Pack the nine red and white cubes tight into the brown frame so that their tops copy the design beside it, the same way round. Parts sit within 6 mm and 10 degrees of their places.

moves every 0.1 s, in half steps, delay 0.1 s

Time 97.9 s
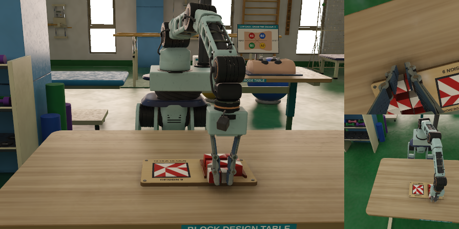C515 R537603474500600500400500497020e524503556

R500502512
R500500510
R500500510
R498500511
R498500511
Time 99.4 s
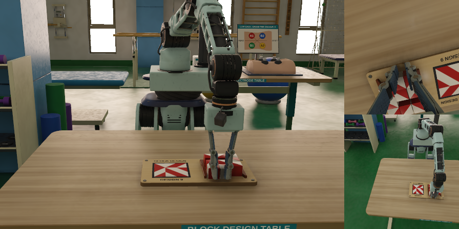C515 R537603483500600500400500497020e526491560

R500500512
R500500510
R500500510
R500500510500500498500
R500500512
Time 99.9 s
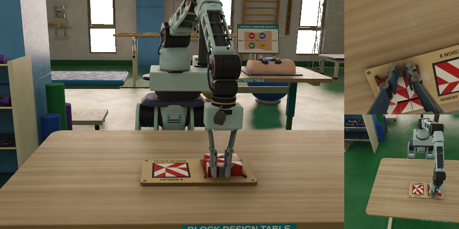C515 R537603486500600500400500497020e526488561

R499500508500500500500
R501500504
hold
hold
R499496494
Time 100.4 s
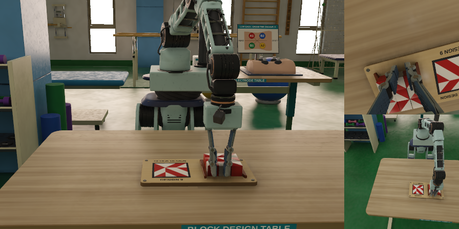C515 R537603488500600500400500497020e526486561

R500486488
R499466484
R500446486500500500540
R499426496500500500540
R499414508500500500540
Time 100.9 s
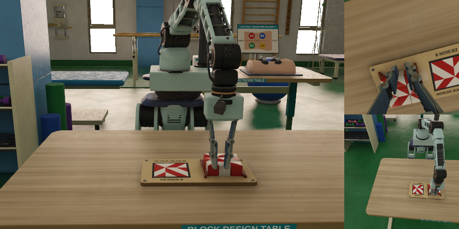C515 R536595485500600500400500497023e525485562

R494410527500500500540
R491418544500500500540
R489432557500500500540
R488450563502500500532
R487468557
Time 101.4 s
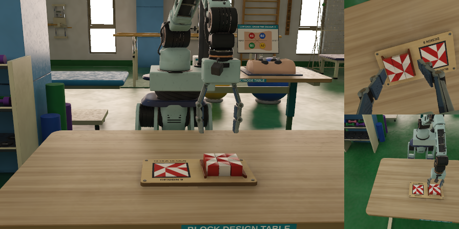C515 R535573495501600499400501497089e523467573

R489482544
R496492523
R499498506
hold
hold
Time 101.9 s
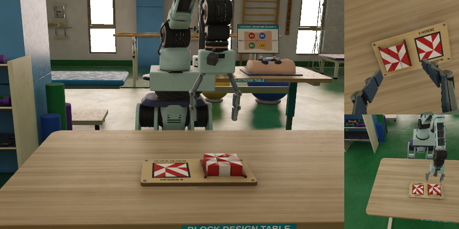C515 R533570503501600500400501497100e522458580

hold
hold
hold
hold
hold
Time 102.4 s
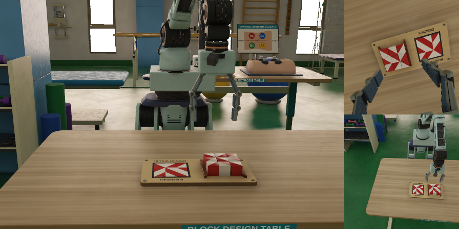C515 R533570503501600500400501497100e522458580

hold
hold
hold
hold
hold
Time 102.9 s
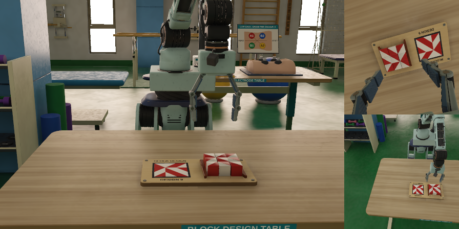C515 R533570503501600500400501497100e522458580

done
